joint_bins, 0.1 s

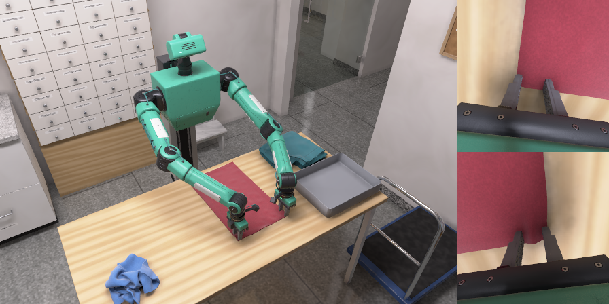R joints 80 10 -103 41 -85 73 -59, 778 -128 16, 0 0 -100, 100 2 0, 30. L joints 66 9 -61 42 -124 88 -61, 775 144 16, -1 1 -100, -100 -3 1, 34. Torso joints 646. Base. Camera 1702 -720 1369, -68 40 -62, 52 86 -1

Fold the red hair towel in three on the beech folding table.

128 128 128 128 128 128 128 61 128 128 128 128 128 128 128 72 128 128 128 128
